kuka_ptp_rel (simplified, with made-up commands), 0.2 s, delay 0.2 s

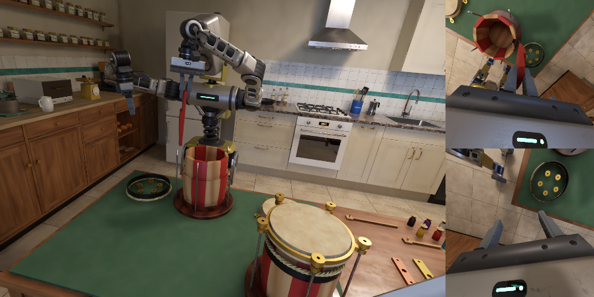R joints 113 62 -88 107 116 -106 -71, 371 -261 328, -9 12 -99, 85 53 -2, 75. L joints 120 7 -87 53 113 -109 74, 490 28 439, 3 -7 -100, 37 -93 7, 12. Torso joints 475. Base. Camera 1272 341 572, -91 -19 -36, -23 97 8

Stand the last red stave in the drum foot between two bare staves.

R: PTP_REL {A1 0.26, A2 0.74, A3 0.32, A4 0.75, A5 -0.71, A6 -0.42, A7 -0.10}
L: PTP_REL {A1 -0.03, A2 -0.14, A3 -0.10, A4 0.02, A5 -0.09, A6 -0.20, A7 -0.08}
L: GRIP(0.3)
